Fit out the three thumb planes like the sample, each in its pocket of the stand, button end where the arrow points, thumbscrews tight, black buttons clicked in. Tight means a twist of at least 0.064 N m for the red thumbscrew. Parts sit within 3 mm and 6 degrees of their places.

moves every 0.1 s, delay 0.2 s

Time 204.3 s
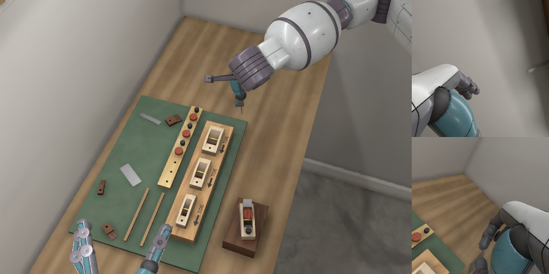C555 R523733451505600498499502600008t524537634i527575636m509556578e617670485 L464677323504483598600500496119t522514652i530370654m506370654e562762220

R485500483497480498500
R484499483497481499500
R484499482497481499500
R484500482497480499500
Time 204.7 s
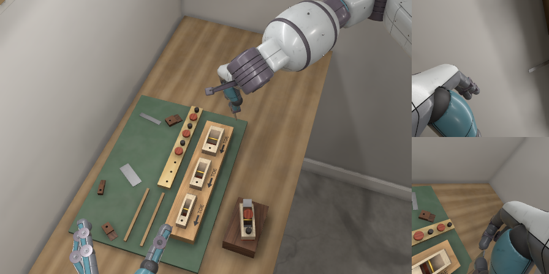C555 R516732444509600497471506596008t524537634i527575636m509556578e614670485 L464677323504483598600500496119t522514652i530370654m506370654e561762220

R484500482496480498500
R485500483496480498500e495496499
R485500483496481499500
R484500483496481499500e496503499
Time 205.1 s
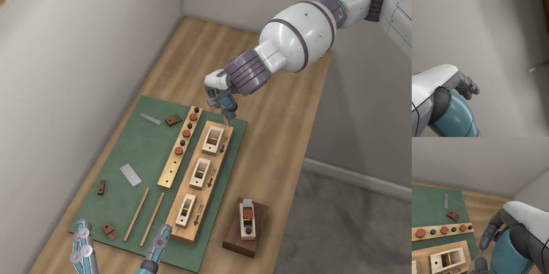C555 R510732436514599496446511583008t524537634i527575636m509556578e611669484 L464677323504483598600500496119t522514652i530370654m506370654e562762220

R484500482495481499500e495507498
R484500483495481499500
R485501483495481499500
R485504483495481499500
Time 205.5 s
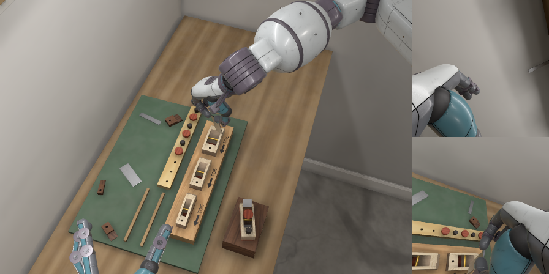C555 R504732429517598495426516565008t524537634i527575636m509556578e608670483 L464677323504483598600500496119t522514652i530370654m506370654e562762220

R485513483494481499500
R485522483494481499500
R488529486495484499500
R491530489496488500500e495511497
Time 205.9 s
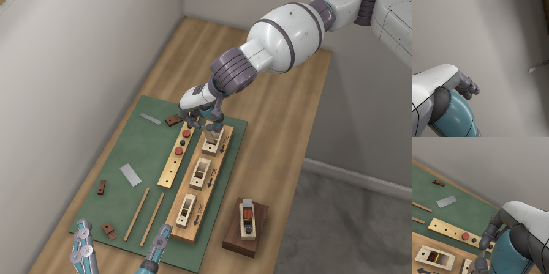C555 R497738421522597493410523538008t524537634i527575636m509556578e604673482 L464677323504483599600500496119t522514652i530370654m506370654e562762220

R495525493e498508498
R498516497498498501500e500505499
R500508500
R501504501500500500500
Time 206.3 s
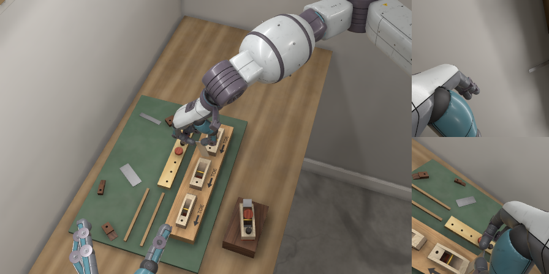C555 R495746418522597492407524529008t524537634i527575636m509556578e602676481 L464677323504483598600500496119t522514652i530370654m506370654e562762220

hold
hold
R500501500497500501500
R501500500494501502500
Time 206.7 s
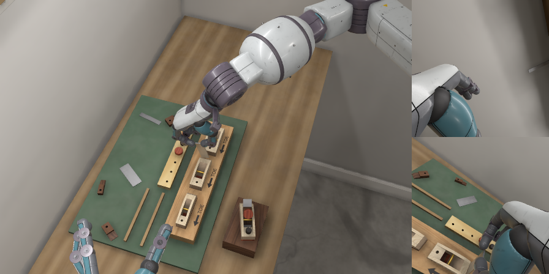C555 R495747419522597492407523529008t524537634i527575636m509556578e603677481 L464677323504483598600500496119t522514652i530370654m506370654e562762220

R501500501489502503500
R501500500485502504500
R500500501482502505500
R500501501483503505500
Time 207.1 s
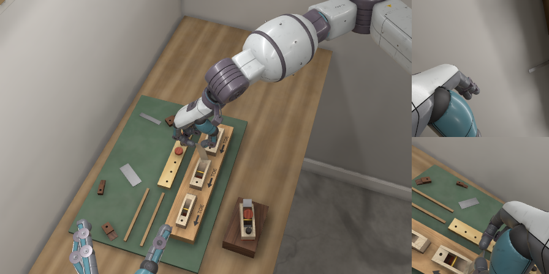C555 R495747418518596479407524528008t524537634i527575636m509556578e609679483 L464677323504483598600500496119t522514652i530370654m506370654e562762220

R500501501486503504500
R500501500490502503500
hold
R500500500498500501500
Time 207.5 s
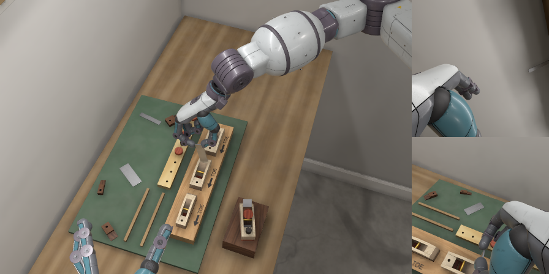C555 R495747418512591460406524526008t524537634i527575636m509556578e616681484 L464677323504483598600500496119t522514652i530370654m506370654e562762220

R500500499
hold
hold
R500500500498501500500
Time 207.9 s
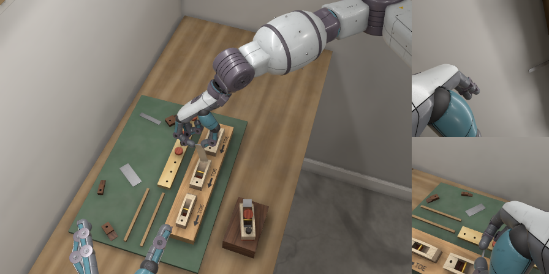C555 R495747417511590459406524526008t524537634i527575636m509556578e617681484 L464677323504483598600500496119t522514652i530370654m506370654e562762220

R500500500496501501500
R500501502492502501500
R500501502489504502500
R501501503488505502500
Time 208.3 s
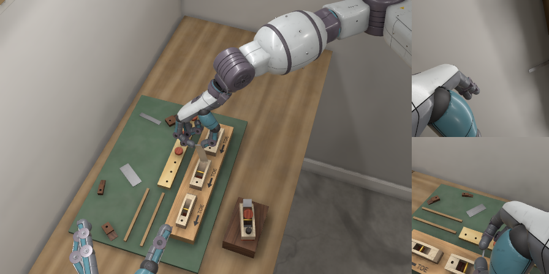C555 R495747417510588453406524525008t524537634i527575636m509556578e619682484 L464677323504483598600500496119t522514652i530370654m506370654e562762220

R501501502488504502500t503509497i501492495
R500501501490503502500e509501501
R500500501493502501500
hold
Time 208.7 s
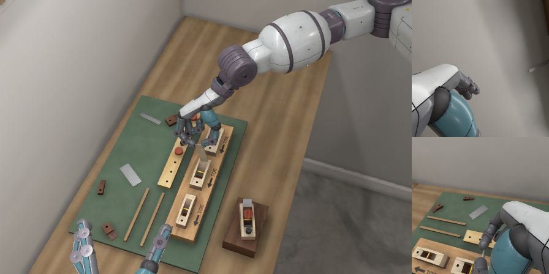C555 R495747417505579440407526527008t526537634i527574635m509556578e624684485 L464677323504483599600500496119t522514652i530370654m506370654e562762220

R500500500
hold
hold
R498502498499498501500
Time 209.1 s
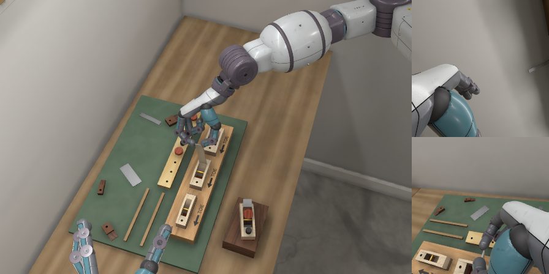C555 R495746417504578437407527527008t526537635i527574635m509556578e624683485 L464677323504483598600500496119t522514652i530370654m506370654e562762220

R497504497499496501500t500510495
R497506498
R499507499
R500506500
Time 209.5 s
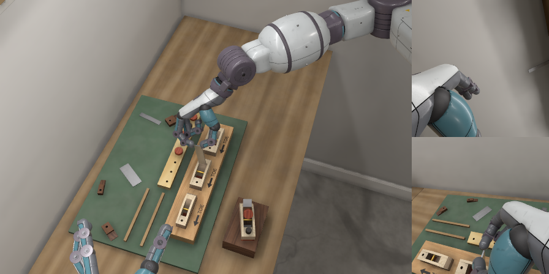C555 R494747417506577437406526523009t527536634i527574634m509556578e623684484 L464677323504483598600500496119t522514652i530370654m506370654e562762220

R499505500
R498505501
R499505500500500501500
R503504499501500505500
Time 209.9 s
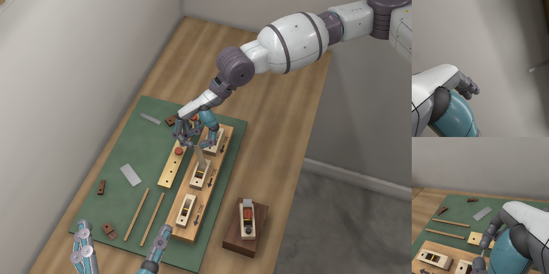C555 R493748417506577437406526523009t527537634i527574634m509556578e622685484 L465677323504483598600500496119t522514652i530370654m506370654e562762220

R508504498503500510500t498509496i501493497
R511504497504500512500
R512506496504500513500
R510507496504500511500
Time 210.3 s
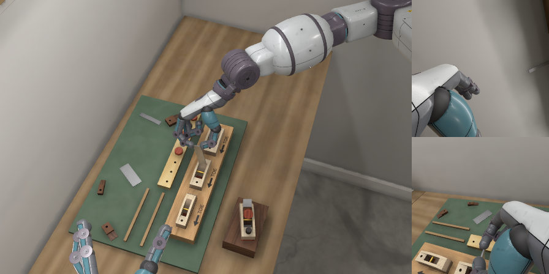C555 R495748416497579439404514524009t527536633i527574634m509556578e628685485 L464677323504483598600500496119t522514652i530370654m506370654e562762220

R507507497502500508500
R503506498501500504500
hold
hold
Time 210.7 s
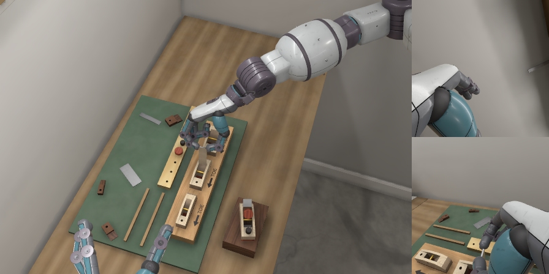C555 R497748416487581443403502524009t527537633i527575635m509556578e634686485 L465677323504483598600500496119t522514652i530370654m506370654e562762220

hold
R500503500
R500500500499500498500
R497497500498500495500
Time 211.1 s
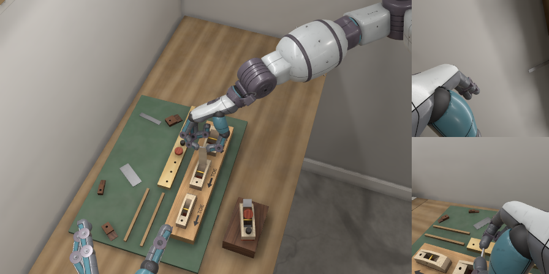C555 R497749415487581443403502524009t525537632i527575635m509556578e634686485 L464677323504483598600500496119t522514652i530370654m506370654e562762220

R494496501497499492500
R491497503497499488500
R491498504496499485500e475495499
R492499502497500487500
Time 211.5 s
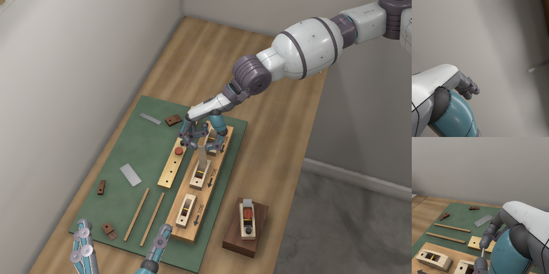C555 R496748416496580440404513523008t524537633i527575635m509556578e630685485 L464677323504483598600500496119t522514652i530370654m506370654e562762220

R494499502498500491500
hold
hold
R501500500500500500500
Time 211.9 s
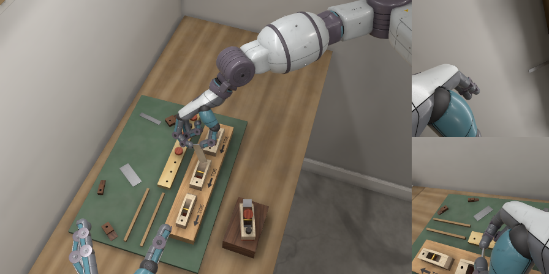C555 R494747416507577437406527522009t524537633i527575635m509556578e623684485 L464677323504483598600500496119t522514652i530370654m506370654e561762220

R500500500
hold
hold
hold
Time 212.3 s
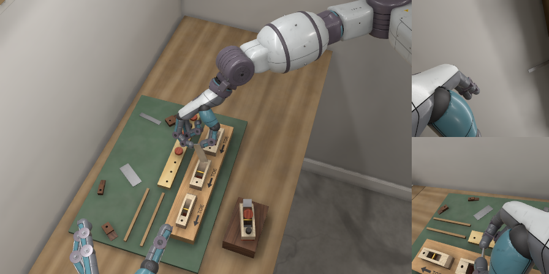C555 R494747416507577437406527522009t524537633i527575635m509556578e623684485 L464677323504483598600500496119t522514652i530370654m506370654e561762220

R500499500
R500497500499500500500
R501496501497502501500
R501497502494504502500
R502499502490505503500
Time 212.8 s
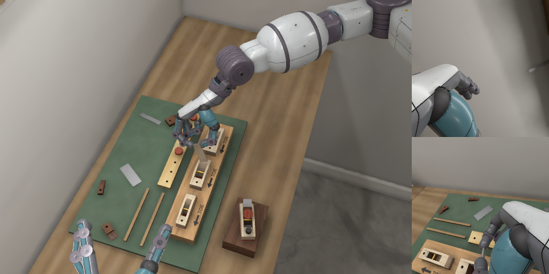C555 R494746416507576436406527522009t524537633i527575635m509556578e623684485 L464677323504483598600500496119t522514652i530370654m506370654e561762220

R503501503488507504500
R503503503486507504500
R503503503486507503500
R502503502489505502500
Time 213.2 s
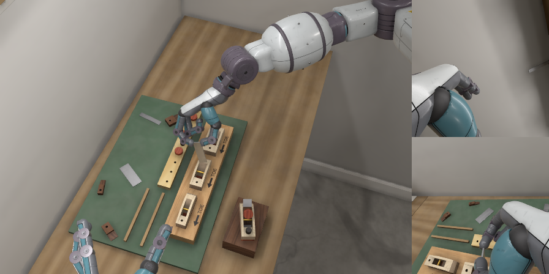C555 R494746417497565424407526526009t524537633i527575635m509556578e630687485 L464677323504483598600500496119t522514652i530370654m506370654e561762220

R501502501493504502500t500509498i501491496
hold
hold
hold
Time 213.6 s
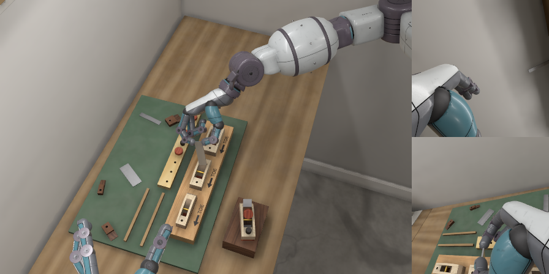C555 R494746417491556418408527529008t524537633i526575635m509556578e633689485 L464677323504483598600500496119t522514652i530370654m506370654e561762220

hold
R501502501500504499500
R502503502501507499500
R502504501501506500500
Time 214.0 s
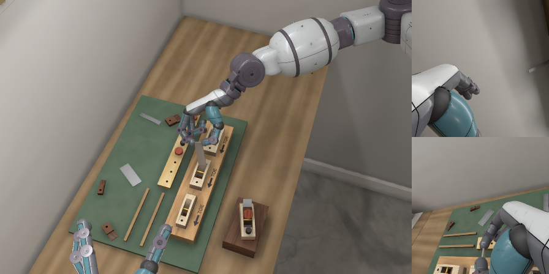C555 R494746418489556418409527530008t523537633i526576636m509556578e634689485 L464677323504483598600500496119t522514652i530370654m506370654e561762220

R501504500
R499504500
R497501501
R497500501
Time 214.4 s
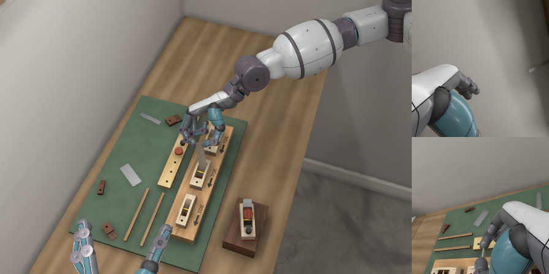C555 R495748418485557419410527535008t523537633i526576636m509556578e635688485 L464677323504483598600500496119t522514652i530370654m506370654e562763220

hold
R503500499502500505500e504496501
R507500497504500510500
R510501497504500513500
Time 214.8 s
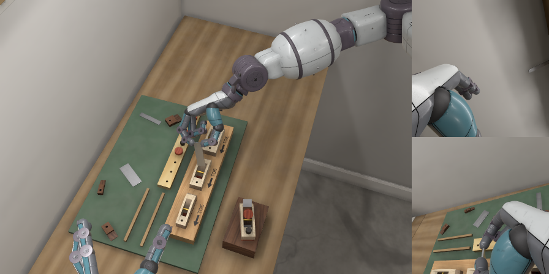C555 R494748418483558420409522536008t523537633i526576636m509556578e635688485 L464677323504483598600500496119t522514652i530370654m506370654e562763220

R511503496504500512500
R509503498503500510500
R506503497502500508500
R503502499
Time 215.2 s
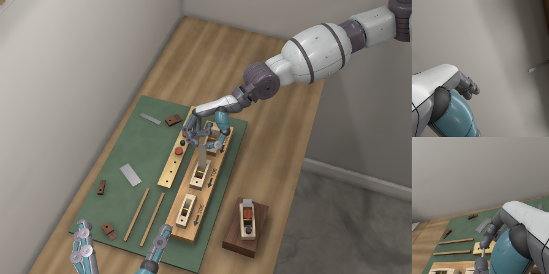C555 R498749417474559423407507536008t523537633i526576636m509556578e641687485 L465677323504483598600500496119t522514652i530370654m506370654e561762220

hold
hold
hold
R500499499
R499497500500500499500
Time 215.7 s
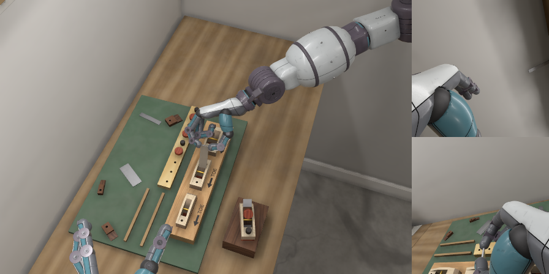C555 R498749417472558424407503537008t523537633i526576636m509556578e642688485 L464677323504483598600500496119t522514652i530370654m506370654e561763220

R497494501498500496500
R495493501497500492500
R492495502496500488500
R490496503496500487500
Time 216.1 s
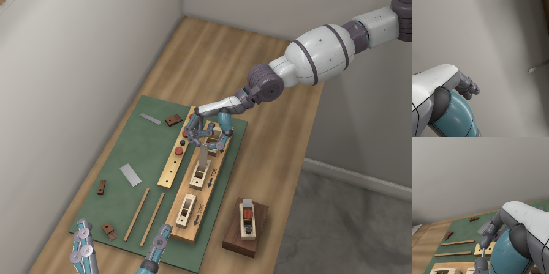C555 R498747417475558422407509536008t523537633i526576636m509556578e641687485 L464677323504483598600500496119t522514652i530370654m506370654e561763220

R492497502497500489500
R495498501498499492500
R498499501499500495500
hold
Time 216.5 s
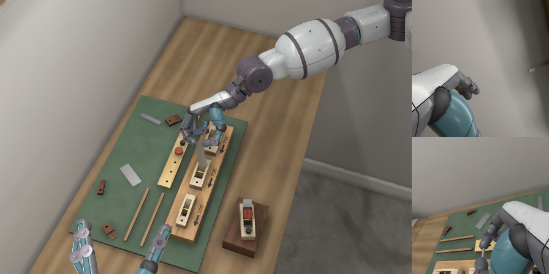C555 R495746418485557419410526535008t523537633i526576636m509556578e635687485 L464677323504483598600500496119t522514652i530370654m506370654e561763220

hold
hold
R500502500501501501500
R500504500501502501500
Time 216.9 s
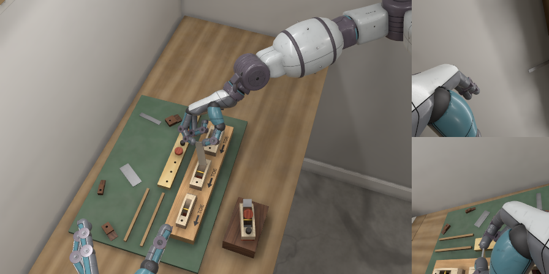C555 R495746418485557419411527536008t523537633i526576636m509556578e635687485 L464677323504483598600500496119t522514652i530370654m506370654e561763220

R500506500
R500505500
R499503500
R498501500
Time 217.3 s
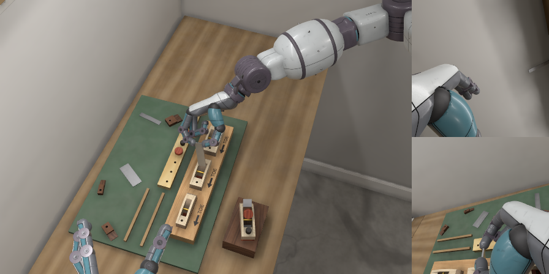C555 R495748418483558420411526537008t523537633i526576636m509556578e635687485 L464677323504483598600500496119t522514652i530370654m506370654e561763220

R498501501t502508498i502490495
R499501501501500501500
R503500500502500505500
R507500498503500510500
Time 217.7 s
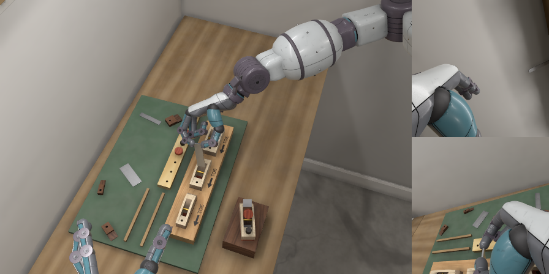C555 R494749418483558420411526537008t524537634i527575636m509556578e634688485 L464677323504483598600500496119t522514652i530370654m506370654e561763220

R509501497504500513500
R510502497504501513500
R509503497503501510500
R506503497502500507500
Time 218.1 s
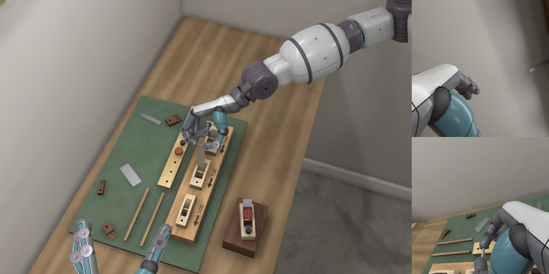C555 R497749417474559424408509539009t524537634i527575636m509556578e640688485 L464677323504483598600500496119t522514652i530370654m506370654e561762220

R503502498501499504500
hold
hold
hold
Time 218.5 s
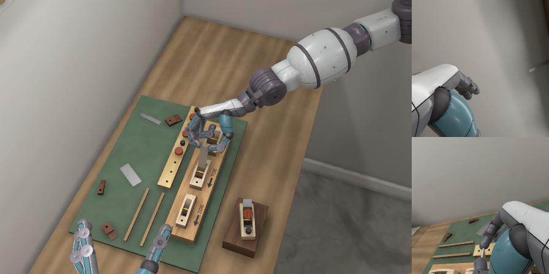C555 R498749417470558425408501538009t524537634i527575635m509556578e643689485 L464677323504483598600500496119t522514652i530370654m506370654e562762220

R500500500
R499498500499501498500e497496501
R497496501498501495500
R494494502497500492500
R492496502496500488500
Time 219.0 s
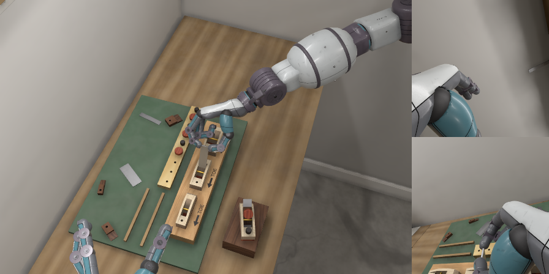C555 R498749417471558424408505539009t524537634i527575635m509556578e642687485 L464677323504483598600500496119t522514652i530370654m506370654e561763220

R491498502495500486500
R493498502496500487500
R495498502497500491500
hold
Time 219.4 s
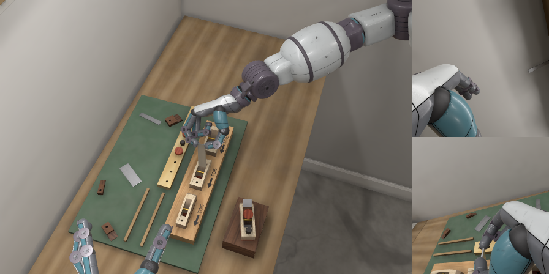C555 R495747417480557421410521538009t524537634i527575635m509556578e636686485 L464677323504483598600500496119t522514652i530370654m506370654e561763220

hold
hold
R500501499500498499500
R499503499500497498500
